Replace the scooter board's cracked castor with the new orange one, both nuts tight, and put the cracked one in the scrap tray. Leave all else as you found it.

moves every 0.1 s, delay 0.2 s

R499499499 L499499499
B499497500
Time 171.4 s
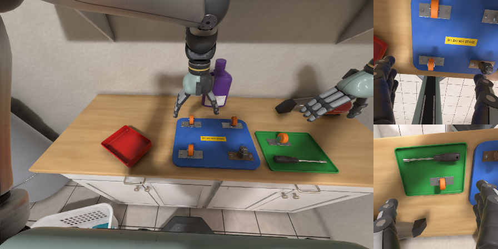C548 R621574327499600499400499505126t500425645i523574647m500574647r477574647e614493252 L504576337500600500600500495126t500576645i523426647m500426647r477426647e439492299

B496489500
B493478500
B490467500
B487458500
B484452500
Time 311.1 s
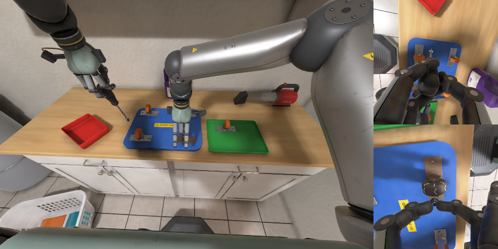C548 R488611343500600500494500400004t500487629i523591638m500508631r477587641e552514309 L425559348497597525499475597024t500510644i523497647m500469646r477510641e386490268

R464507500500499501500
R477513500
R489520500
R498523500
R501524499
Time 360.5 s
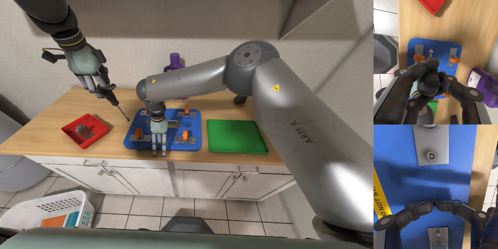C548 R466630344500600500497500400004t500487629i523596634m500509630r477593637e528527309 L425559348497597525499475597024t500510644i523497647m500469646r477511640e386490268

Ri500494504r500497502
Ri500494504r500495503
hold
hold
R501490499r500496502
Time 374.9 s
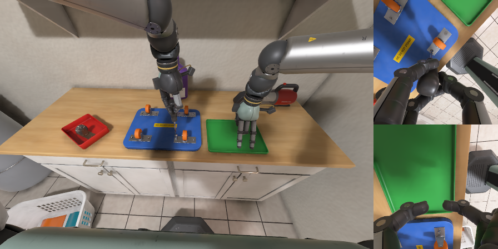C548 R554606340499600499495499400020t500480629i523602629m500518631r477599632e603509288 L484577342505600499544497410024t500510644i523497647m500469646r477511640e427481286

L499496499500495499500r500501499
L501496499500483499500e493508510
L502497499500467500500e492511515
L502499501500455500500
L502499503500448500500
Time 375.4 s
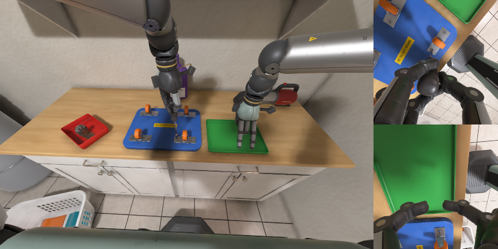C548 R554606340499600499495499400020t500480629i523602629m500518631r477599632e603509287 L484575342506600500551497414024t500510644i523497647m500469646r477511641e426482286

L501499503500446500500
L501499503500446500500
L500499503500446500500
L499499504500446500500e505508509
L498499503500445500500e507506507
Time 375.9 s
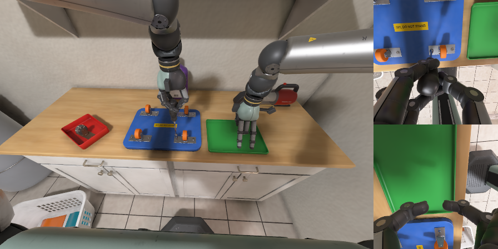C548 R554606340499600499495499400020t500480629i523602629m500518631r477599632e603509287 L485576343503600504600497491024t500510644i523497647m500469646r477511640e423488293

L497500503500445500500e507505506
L497499502501445500500
L496499501500446500500e508502504
L495499501500445500500e508501503
L494499500500445500500e508499501
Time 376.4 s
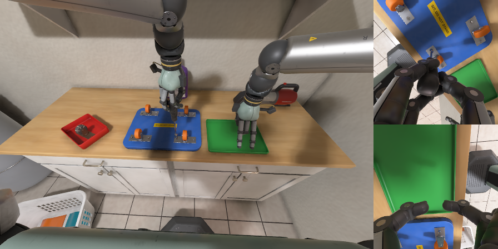C548 R554606339499600499495499400020t500480629i523602629m500518631r477599632e603509287 L484575346499600505559497580024t500510644i523497647m500469646r477511640e425491297

L494500499500445500500e507500501
L495499498500446500500e505500500
L495499497500445500500e504500500
L495499496500445500500e501501501
L495499495500446500500e500500501
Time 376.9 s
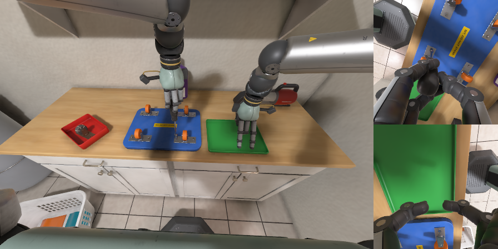C548 R554606339499600499495499400020t500480629i523602629m500518631r477599632e603509287 L482575346495600501462497592024t500510644i523497647m500469646r477511640e428490297

L496499494500445500500e498501501
L497499494500446500500e496502501
L498499494500446500500e495502501
L500499494500446500500e494503502
L501499494500446499500e493503502
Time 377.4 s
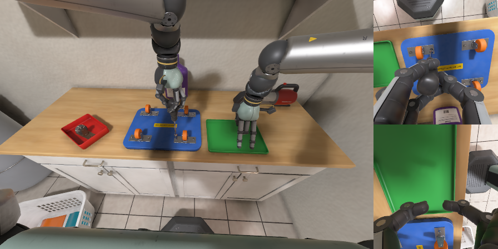C548 R554606339499600499495499400020t500480629i523602629m500518631r477599632e603509287 L480575344496600496401496514024t500510644i523497647m500469646r477511640e427490296

L501499495500445499500e492504502
L501499495500450500500e492507505
L501499496500467500500e495507505
Le499503503
hold
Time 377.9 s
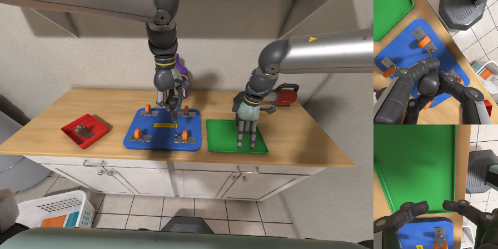C548 R554606339499600499495499400020t500480629i523602629m500518631r477599632e603509287 L481575342501600495434497425024t500510644i523497647m500469646r477511640e422492297

L499499499500500500500
hold
L499500499
L499501499
L499501499501500500500
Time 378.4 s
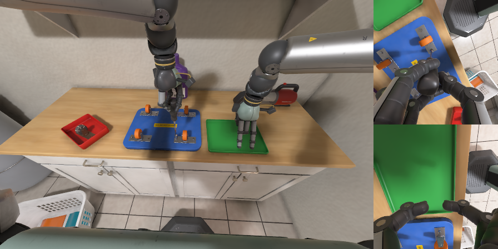C548 R554606340499600499495499400020t500480629i523602629m500518631r477599632e603509287 L481575342502600495443496418024t500510644i523497647m500469646r477511640e421493298

hold
L500502498
L499504498500502500500
L498504499500511500500
L497503501500523500500
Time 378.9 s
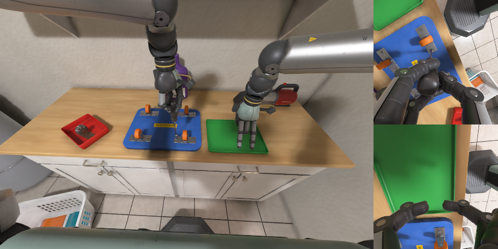C548 R554606340499600499495499400020t500480629i523602629m500518631r477599632e603509287 L481577342502600495442497418024t500510644i523497647m500469646r477511640e421493298

L497503502500539500500e511493496
L497503503499551500500
L498503503500557501500e518490492
L499503504500558501500
L499503504500557500500e518490492
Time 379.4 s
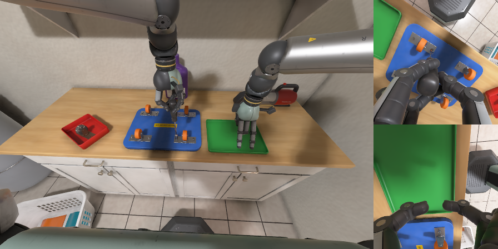C548 R554606340499600499495499400020t500480629i523602629m500518631r477599632e603509288 L480577343499600495405498469024t500510644i523497647m500469646r477511640e424490296

L499503504500559500500e513494496
L500503503500558501500e508501502
L502503503500558501500e506503504
L503503502500557500500e504502503
L504503501500559500500e502501502
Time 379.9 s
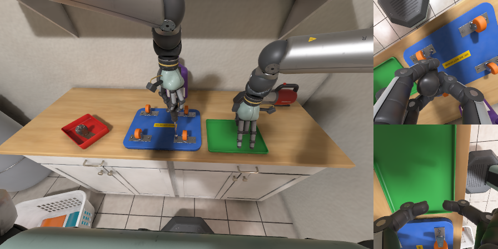C548 R554606340499600499495499400020t500480629i523602629m500518631r477599632e603509288 L481576346495600499426497568024t500510644i523497647m500468646r477511640e430486292

L503503500500557501500e502500500
L503503499501557501500e501500500
L504503498501558500500
L504503496500559500500e495502502
L503503495500558500500
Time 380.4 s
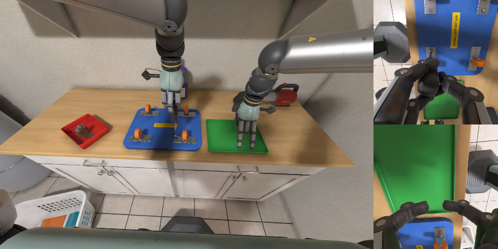C548 R554606340499600499495499400020t500480629i523602629m500518631r477599632e603509288 L483577347497600504524497597024t500510644i523497647m500468646r477511640e431485292

L502503496500557500500e493502501
L500503495501557500500e493502501
L500503494500558500500e491503502
L499503493500558500500e494501500
L498503493500557500500e493502501
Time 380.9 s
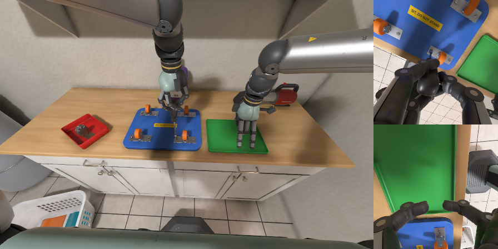C548 R554606340499600499495499400020t500480629i523602629m500518631r477599632e603509288 L485577345501600505597497524024t500510644i523497647m500469646r477511640e428485290

L497503494500557500500
L496503495500557500500
L495503495500557500500
L495503496499554500500
L496502497
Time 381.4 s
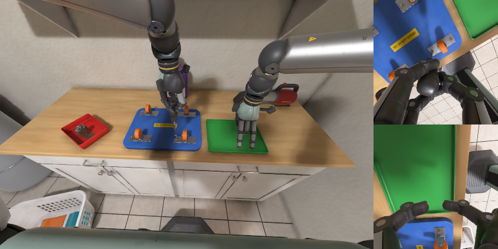C548 R554606340499600499495499400020t500480629i523602629m500518631r477599632e603509288 L484577342504600502569498428024t500510644i523497647m500469646r477511640e426483288

L498500499500503500500
L499498499500496499500
L500496499500495499500
L501496499500483500500
L502497500500467500500e494510513
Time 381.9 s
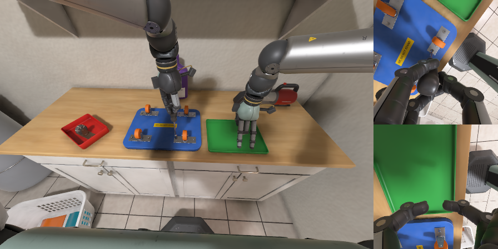C548 R554606340499600499495499400020t500480629i523602629m500518631r477599632e603509287 L484576341505600499542497409024t500510644i523497647m500469646r477511640e427482286

L502499501500455500500
L502500503500448500500
L502499503500446500500
L501499503500446500500
L500499503500445500500
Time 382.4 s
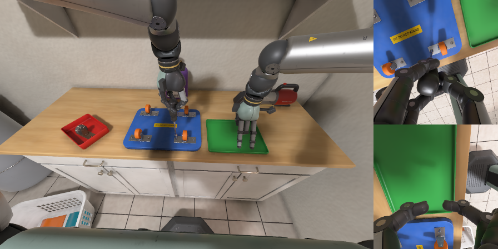C548 R554606340499600499495499400020t500480629i523602629m500518631r477599632e603509287 L485576343504600503592497461024t500510644i523497647m500469646r477511640e424486291

L499499503500445500500
L498499503500445500500r500499500e506505507
L497499503501445500500
L496500502500446500500e507505506
L495500501500446500500e509501503
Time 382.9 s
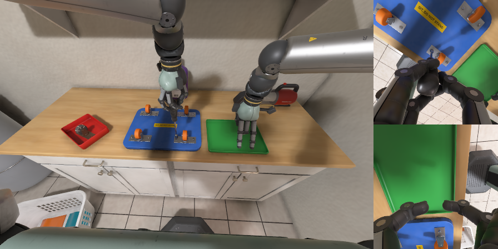C548 R554606339500600499495499400020t500480629i523602629m500518631r477599632e603509287 L485576345500600505581497559024t500510644i523497647m500469646r477511640e425490296

L495499501500445500500e510498500
L494498500500445500500e508499501
L494499499500445500500e507499500
L494499498500445500500e505500501
L495499497500446500500e503501501
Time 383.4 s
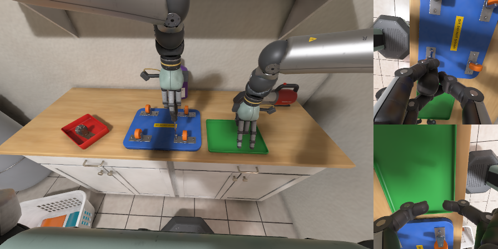C548 R554606339499600499495499400020t500480629i523602629m500518631r477599632e603509287 L482576347496600502491497600024t500510644i523497647m500469646r477510640e427491297

L495499496500445500500e500503502
L496499495500445500500e498502502
L497499494500445500500e497501501
L497499494500445500500e496502501
L498499494500446500500e495501500
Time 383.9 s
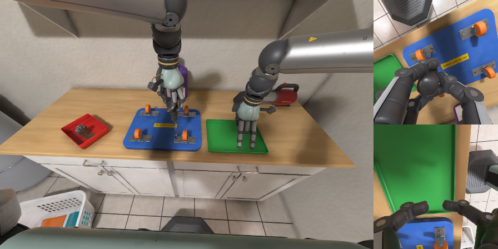C548 R554606340499600499495499400020t500480629i523602629m500518631r477599632e603509287 L480576345495600497410497544024t500510644i523497647m500469646r477510640e427491297

L500499494500446500500e493503502
L500499494500445500500e493503501
L501500495500446499500e492505502
L502499495500449499500e494502500
L501499496500468500500e498499499
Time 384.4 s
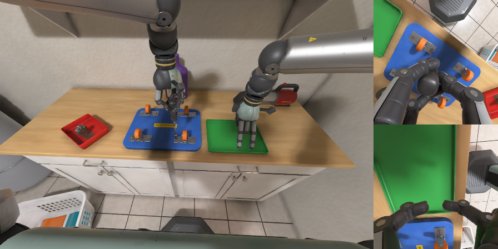C548 R554606339499600499495499400020t500480629i523602629m500518631r477599632e603509287 L480576342500600495416497446024t500510644i523497647m500469646r477510640e424491297

hold
hold
hold
hold
L499501498501500500500
L499503498
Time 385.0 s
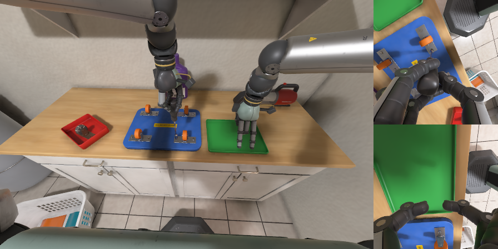C548 R554606340499600499495499400020t500480629i523602629m500518631r477599632e603509287 L481576342502600495442497418024t500510644i523497647m500469646r477510640e422491296

L499504498500502500500
L499502499500511500500
L498501500500523500500
L498499502500538500500e511492495
L497499503500550500500
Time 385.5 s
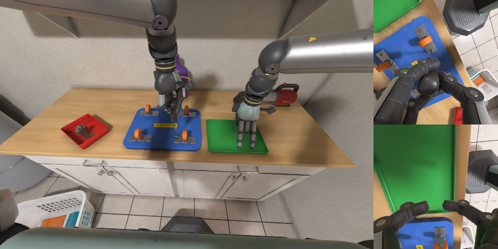C548 R554606339500600499495499400020t500480629i523602629m500518631r477599632e603509287 L481578341501600495437497422024t500510644i523497647m500469646r477510640e422492297

L498499504500556500500e517489491
L499499504500557500500e518489489
L500499503500556500500e513494494
L500499503500558500500e507501502
L501499504500557500500e503505506
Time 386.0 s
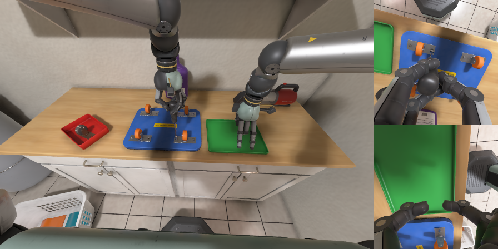C548 R554606339500600499495499400020t500480629i523602629m500518631r477599632e603509287 L480578344497600496400497500024t500510644i523497647m500469646r477510640e429486292

L502499503500557500500e504501502
L504499502500557500500e504500501
L504499500500558500500e503500500
L504499499500556500500e501500500
L504499499501556500500e500498498
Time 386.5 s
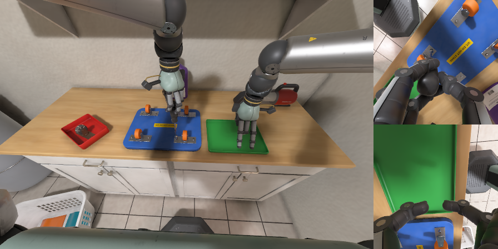C548 R554606340499600499495499400020t500480629i523602629m500518631r477599632e603509287 L481578346495600500453498588024t500510644i523497647m500469646r477510640e431486292

L504499498500557500500e498499499
L504499496500558500500e496501500
L504499496500558500500r500499501e496500499
L502499495500556500500e495500499
L501499494500557500500e494500499
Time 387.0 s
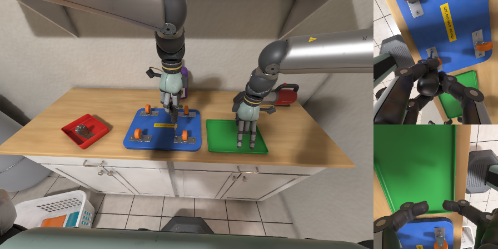C548 R554606340499600499495499400020t500480629i523602629m500518631r477599632e603509287 L484578346498600504555498584024t500510644i523497647m500469646r477510640e430485291

L500499494500558500500r500501500e493502501
L499499494500556500500e494501500
L498499494500557500500e494501501
L497499494500557500500
L497499494500557500500
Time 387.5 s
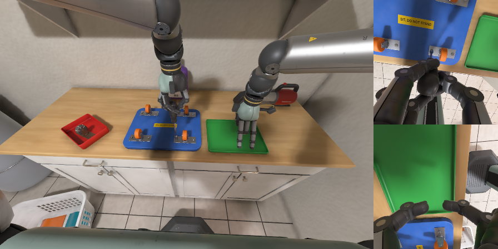C548 R554606340499600499495499400020t500480629i523602629m500518631r477599632e603509287 L485578343503600504600498492024t500510644i523497647m500469646r477510641e426485290

L496499495500558500500
L495499496500552500500
L497497498
L499496499500502500500
L500494499500495500500
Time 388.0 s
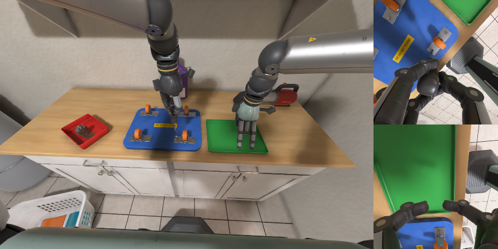C548 R554606340499600499495499400020t500480629i523602629m500518631r477599632e603509287 L484578341505600499543497410024t500510644i523497647m500469646r477510641e427482287

L499494499500494500500
L501496500500483500500
L502498500500468500500e493512514
L502499501500455500500
L501499503500449500500
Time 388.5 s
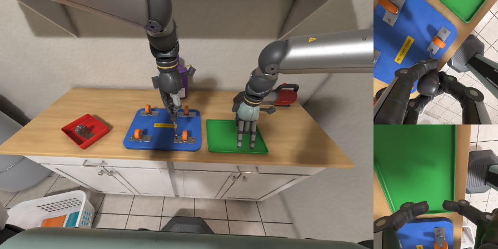C548 R554606340499600499495499400020t500480629i523602629m500518631r477599632e603509287 L484576341505600499551497414024t500510644i523497647m500469646r477510641e426482286

L502499503501446500500r500501499
L501499503501445500500
L500499503500445500500
L499499503500444500500e505508510
L498500503500445500500e508505506
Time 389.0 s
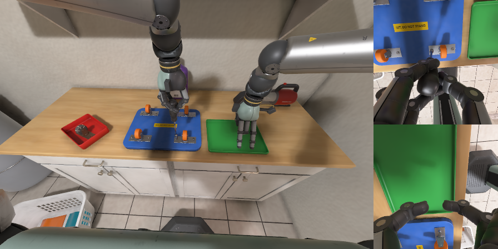C548 R554606339500600499495499400020t500480629i523602629m500518631r477599632e603509287 L485576343503600504599497490024t500510644i523497647m500469646r477511640e423488293

L497499503500445500500
L496499502500445500500e506506507
L495499502500446500500e507501503
L495499501500445500500e508498500
L495499499500446500500e507499501
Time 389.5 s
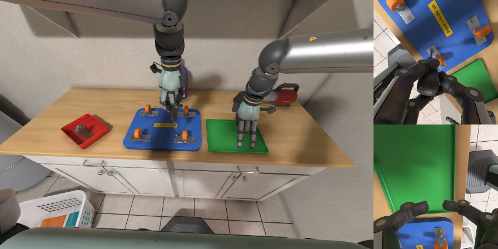C548 R554605339499600499495499400020t500480629i523602629m500518631r477599632e603509287 L484576346498600504559497580024t500510644i523497647m500469646r477511640e425491297

L494499499500446500500e506499500
L494499498500446500500e504500500
L495499497500445500500e503500500
L495499496500445500500e501500500
L496499495500445500500e498502502
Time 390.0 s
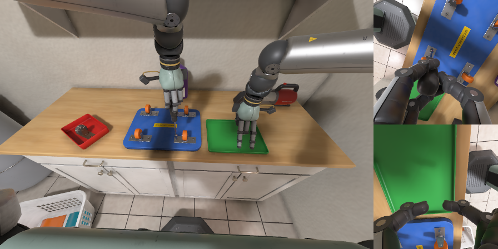C548 R554606339499600499495499400020t500480629i523602629m500518631r477599632e603509287 L482576346495600501462498592024t500510644i523497647m500469646r477511640e428490297

L496499494500445500500e497502502
L497499494500446500500e496502502
L498499494500446500500e496501500
L500499494500445500500e494504502
L501499494500444500500e493503501
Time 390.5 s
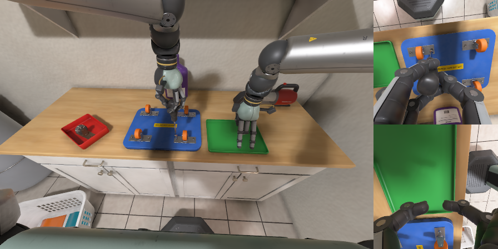C548 R554606339499600499495499400020t500480629i523602629m500518631r477599632e603509287 L480576344497600496401497515024t500510644i523497647m500469646r477511640e426491297

L501499494500446499500e492504502
L502499495500450499500e494501500
L501499497500468500500e499499499
L500499498500488500500
hold
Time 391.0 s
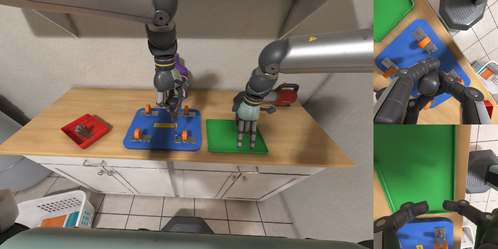C548 R554606339499600499495499400020t500480629i523602629m500518631r477599632e603509287 L481576342502600495434497425024t500510644i523497647m500469646r477511640e422492297

hold
L499500499
L498501499
L498503499
L499504499500502500500
